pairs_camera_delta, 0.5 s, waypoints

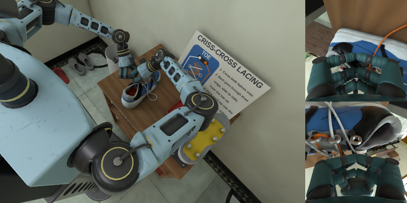R -96 -125 834, -66 26 70, -55 46 -69, 0, tips 19 -5 109, 19 6 109, -19 5 109, -19 -6 109. L -109 -112 852, 22 88 43, 55 -48 69, 0, tips 19 7 108, 19 -7 108, -19 -8 108, -19 8 109. Base. Camera 820, 9 -43 -90

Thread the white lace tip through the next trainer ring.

R: position x=+0 y=+0 z=+0 thumb thumb_x=+0 thumb_y=+4 thumb_z=-4 index index_x=+0 index_y=-7 index_z=-6 middle middle_x=+0 middle_y=-6 middle_z=-5 ring ring_x=+0 ring_y=+7 ring_z=-5 | L: position x=+0 y=+0 z=+0 grip=+14 thumb thumb_x=+0 thumb_y=+8 thumb_z=+1 index index_x=+0 index_y=-8 index_z=+1 middle middle_x=+0 middle_y=-7 middle_z=+1 ring ring_x=+0 ring_y=+6 ring_z=+0 | base forward=+0 left=+0 turn_left=+0.0
